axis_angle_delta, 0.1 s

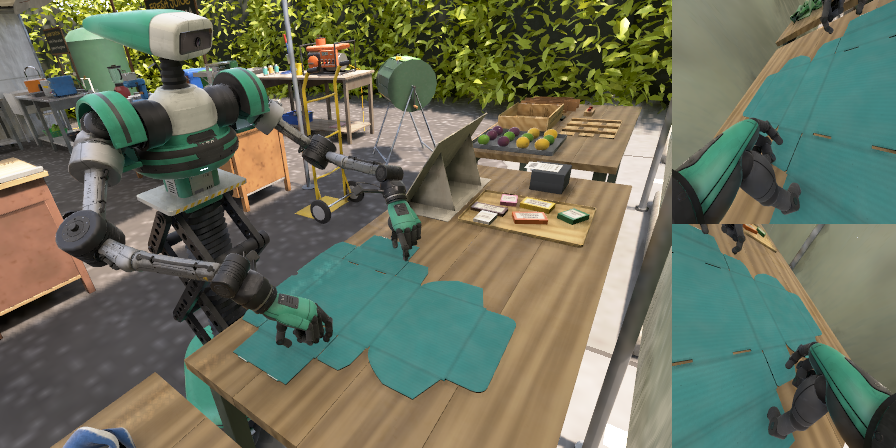R 613 -196 41, 6 3 -100, 76 65 6, 42, tips 15 8 117, 15 87 119, 6 43 74, -10 40 66, -21 39 60. L 604 204 40, 6 -5 -100, -77 63 -8, 42, tips 15 -8 118, 15 -87 120, 6 -43 74, -10 -40 66, -22 -39 60. Base. Camera 1069 -596 618, -58 67 -46, 78 61 -9

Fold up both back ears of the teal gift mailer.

right position: -1.0 0.6 0.1; rotation: -0.34 0.94 -0.02 1.2; gripper: 4.7; thumb: 0.0 -0.4 0.6; index: 0.0 0.3 0.6; middle: 0.0 0.0 0.0; little: 0.0 0.0 0.0
left position: -1.1 0.1 0.1; rotation: 0.69 0.69 0.23 1.2; gripper: 4.7; thumb: 0.0 0.4 0.4; index: 0.0 -0.3 0.4; middle: 0.0 0.0 0.0; ring: 0.0 0.0 0.1; little: 0.0 0.0 0.0
base: 0.0 0.0 0.0
